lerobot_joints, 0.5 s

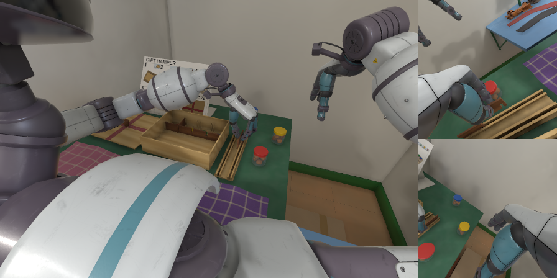R joints 101 75 -43 113 -106 85 -147, 689 -440 1080, -1 0 -100, 100 0 -1, 119, tips 21 -14 152, 30 130 154, 6 130 155. L joints 103 13 -64 91 84 -76 -23, 688 -207 908, -1 0 -100, 6 100 0, 0, tips 22 -49 153, 31 -68 154, 6 -69 154. Torso joints 338. Base. Camera 28 -269 1376, 77 23 -60, 29 -96 1
{"right_j1.pos": 101.3, "right_j2.pos": 75.1, "right_j3.pos": -43.2, "right_j4.pos": 112.6, "right_j5.pos": -105.8, "right_j6.pos": 85.0, "right_j7.pos": -147.5, "right_grip.pos": 100, "right_thumb_x.pos": 21.3, "right_thumb_y.pos": -13.6, "right_thumb_z.pos": 151.9, "right_index_x.pos": 30.0, "right_index_y.pos": 129.6, "right_index_z.pos": 153.6, "right_middle_x.pos": 5.7, "right_middle_y.pos": 130.2, "right_middle_z.pos": 154.5, "left_j1.pos": 103.2, "left_j2.pos": 13.2, "left_j3.pos": -64.4, "left_j4.pos": 90.6, "left_j5.pos": 84.5, "left_j6.pos": -75.7, "left_j7.pos": -23.5, "left_grip.pos": 0, "left_thumb_x.pos": 22.0, "left_thumb_y.pos": -48.6, "left_thumb_z.pos": 152.5, "left_index_x.pos": 30.9, "left_index_y.pos": -67.9, "left_index_z.pos": 153.9, "left_middle_x.pos": 6.5, "left_middle_y.pos": -68.5, "left_middle_z.pos": 154.2, "t1.pos": 338.1, "forward.pos": 0.0, "left.pos": 0.0, "turn_left.pos": 0.0}

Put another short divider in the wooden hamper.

{"right_j1.pos": 101.3, "right_j2.pos": 75.2, "right_j3.pos": -43.2, "right_j4.pos": 112.6, "right_j5.pos": -105.8, "right_j6.pos": 85.0, "right_j7.pos": -147.5, "right_grip.pos": 100, "right_thumb_x.pos": 21.2, "right_thumb_y.pos": -13.5, "right_thumb_z.pos": 151.9, "right_index_x.pos": 30.0, "right_index_y.pos": 129.5, "right_index_z.pos": 153.6, "right_middle_x.pos": 5.7, "right_middle_y.pos": 130.2, "right_middle_z.pos": 154.5, "left_j1.pos": 104.9, "left_j2.pos": 18.0, "left_j3.pos": -60.2, "left_j4.pos": 90.4, "left_j5.pos": 89.2, "left_j6.pos": -80.2, "left_j7.pos": -27.6, "left_grip.pos": 0, "left_thumb_x.pos": 24.5, "left_thumb_y.pos": -73.2, "left_thumb_z.pos": 142.3, "left_index_x.pos": 29.5, "left_index_y.pos": -52.3, "left_index_z.pos": 147.2, "left_middle_x.pos": 6.8, "left_middle_y.pos": -60.3, "left_middle_z.pos": 150.5, "t1.pos": 337.9, "forward.pos": 0.0, "left.pos": 0.0, "turn_left.pos": 0.0}
